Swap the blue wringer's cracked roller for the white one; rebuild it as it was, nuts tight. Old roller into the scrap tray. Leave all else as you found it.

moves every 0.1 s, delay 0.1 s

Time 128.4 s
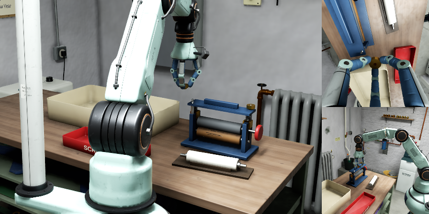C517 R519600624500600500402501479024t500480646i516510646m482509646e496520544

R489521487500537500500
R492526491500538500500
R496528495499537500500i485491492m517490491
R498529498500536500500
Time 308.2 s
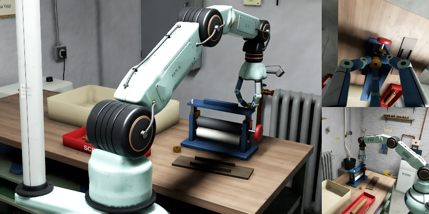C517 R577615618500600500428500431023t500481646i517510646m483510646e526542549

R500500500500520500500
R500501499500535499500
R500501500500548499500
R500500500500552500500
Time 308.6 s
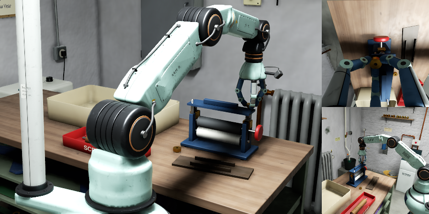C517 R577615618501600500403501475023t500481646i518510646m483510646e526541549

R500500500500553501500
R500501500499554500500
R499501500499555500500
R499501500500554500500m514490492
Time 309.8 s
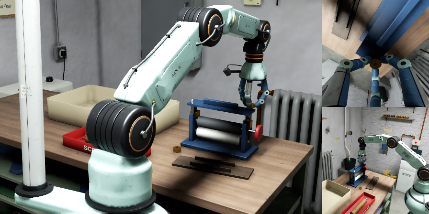C517 R577615617499600500553500585023t500481646i517510646m483509646e526541549

R500501500500554499500
R500500501500555500500
R500501501500554500500
R500501500500554500500
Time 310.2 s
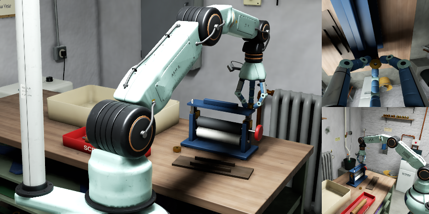C517 R577615617500600500598500519023t500481646i517510646m483509646e526541549

R500500500500554500500
R500501500500555500500
R500501500500554500500
R500501500500555500500
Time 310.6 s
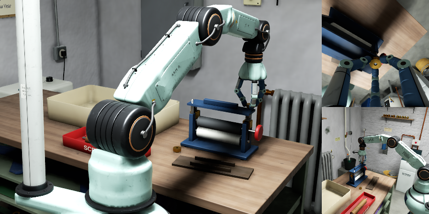C517 R577615617500600501581500441023t500481646i517510646m483509646e526541548

R500501500499555500500
R500500500499554499500
R500501500500554499500
R500501500500555500500
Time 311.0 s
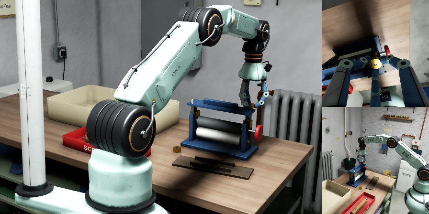C517 R577615618501600500511500401023t500481646i517510646m483510646e526541549

R500501500500551500500
R500501500500531500500
R500500500500511500500
hold
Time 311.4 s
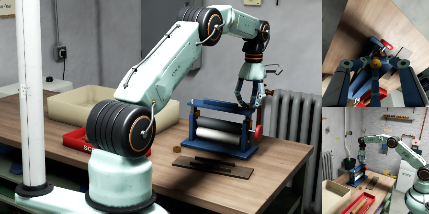C517 R577615617500600500454500411023t500481646i517510646m483509646e526541549

hold
R500501500500499500500t500509496i489494495m511493494
R500501500500497500500t500503499i496498499m504498499
R500501500499492500500t500499500i501500500m499501500
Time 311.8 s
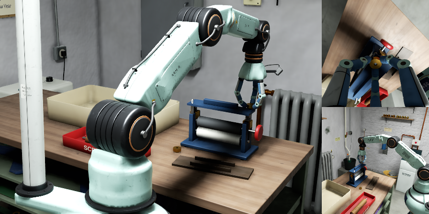C517 R577615617500600500455500411024t500480646i517510646m482509646e526541549

R500501500499483500500t500497500i503501500m497502500
R500501500500467500500t500496500i504502500m497502500
R500500500501453500500i503501500
R500499500500447500500i501501500m499501500
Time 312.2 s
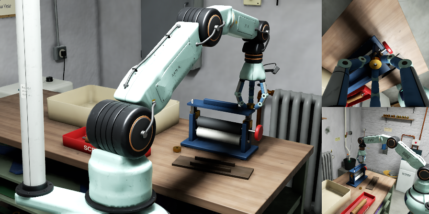C517 R577615618501600500500500400031t500476646i521512646m479511646e526541549

R500500500500446500500t500498500i501500500m499501500
R500500500500445501500i501501500
R500500500500446501500
R500500500500446500500m499501500
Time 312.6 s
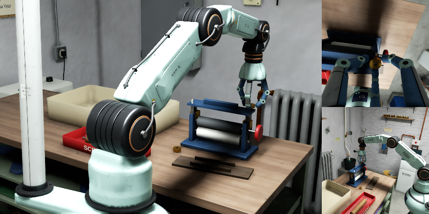C517 R577615618500600500574500433034t500475646i522513646m478512646e526541549

R500500500500446500500
R500500500500446501500
R500500500500446501500
R500500500500446500500
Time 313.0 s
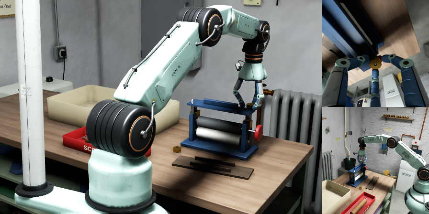C517 R577615618500600500600500509035t500474646i522513646m478513646e526541549

R500500500500446500500
R500500500500446501500
R500500500500446501500
R500500500500445500500
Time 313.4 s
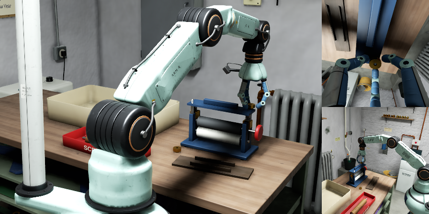C517 R577615617500600500568500573035t500474646i522513646m478513646e526541549

R500500500500446500500
R500500500500445500500
R500500500500445501500
R500500500500445501500
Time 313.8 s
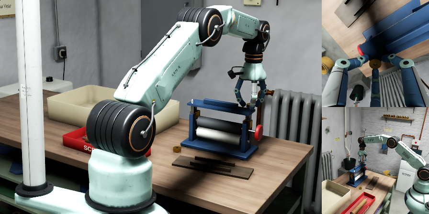C517 R577615617500600500492500600035t500474646i522513646m478513646e526541549

R500501500500446500500
R500501500500446500500
R500500500500445500500
R500500500500446500500
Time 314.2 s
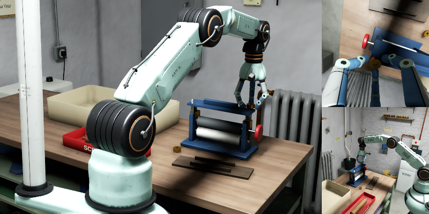C517 R577615617500600500421500561035t500474646i522513646m478513646e526542549

R500500500500447501500
R500500500500446501500
R500500500501445500500
R500500500501445500500
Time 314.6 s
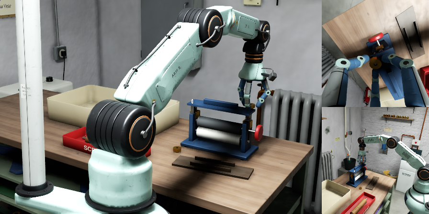C517 R577615617500600499401500483035t500474646i522513646m478513646e526542549

R500500500500450500500
R500500500500469500500
R500500500500489500500
hold
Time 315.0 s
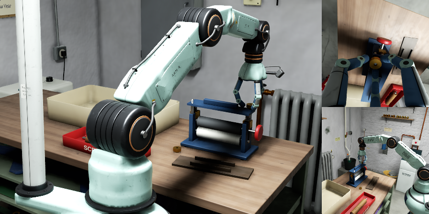C517 R577615618500600500427500431035t500474646i522513646m478513646e526541549

hold
Rt500505500i497498500m503498500
hold
Rm503498500
Rt500505500i497498500m504498500
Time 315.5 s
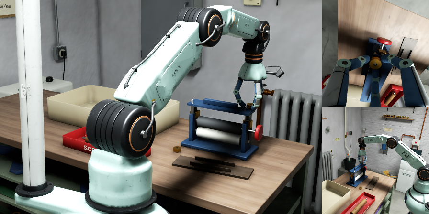C517 R577615617500600500428500431030t500478646i520512646m479512646e526541549

Rt500499500i497498501
Rt500499500m504498501
Rt500504499i497498499m503498499
Rt500510496i491495495m509495495
Rt500515494i485492491m515492491
Ri485491491m516491491
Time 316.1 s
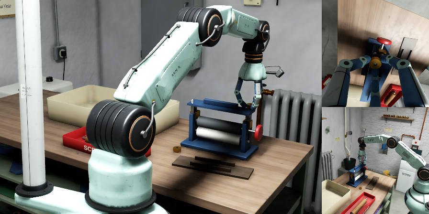C517 R577615617500600500428500431024t500480647i517510646m482510646e526542549

R500499500500502500500
R500499500500509500500m515492492
R500499500500519500500
R500499499500534500500i485492492
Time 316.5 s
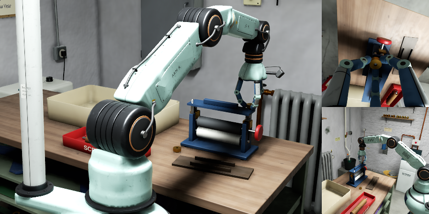C517 R577616618500600500424500436023t500481646i517510646m483510646e526542549

R500499499500548500500
R500499500500554500500
R499499500499554500500
R499499500499553500500
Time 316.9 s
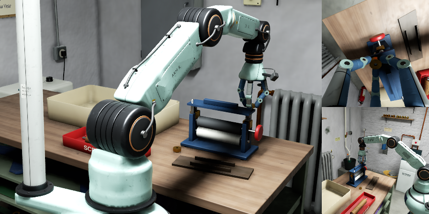C517 R577616618500600500400500496023t500481646i518510646m483511646e526542549

R500499500500554500500
R499499499500554499500
R499499500500554499500i484493492m513490492
R500499500500554500500
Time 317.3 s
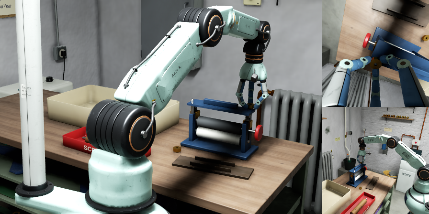C517 R577616617500600500429500570023t500481646i517510646m483511646e526541549

R500499500500554500500
R500499500500555500500
R500499500500554500500
R500499500500554500500
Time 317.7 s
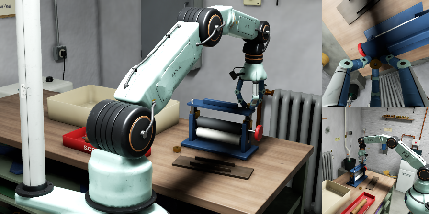C517 R577616617500600500504500600023t500481646i517510646m483510646e526541549

R500499500500555500500
R500499500500555499500
R500499500500554499500
R500499500500554500500
